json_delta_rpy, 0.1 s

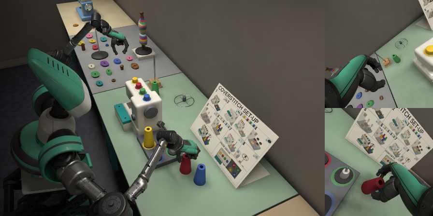R 594 -287 87, 1 0 -100, 100 1 1, 50, tips 14 14 125, 24 79 126, 6 79 125, -10 40 66, -22 39 60. L 518 383 317, -1 0 -100, -100 0 1, 29, tips 15 -25 124, 23 -68 125, 7 -68 125, -10 -40 66, -21 -39 60. Base. Camera 181 -949 1008, 32 71 -63, 91 -41 0

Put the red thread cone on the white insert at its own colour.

{"right": {"grip": 0.43, "thumb": {"thumb_x": 0.5, "thumb_y": 2.5, "thumb_z": 0.0}, "index": {"index_x": 0.0, "index_y": -2.6, "index_z": 0.0}, "middle": {"middle_x": 0.0, "middle_y": -2.5, "middle_z": 0.0}}}
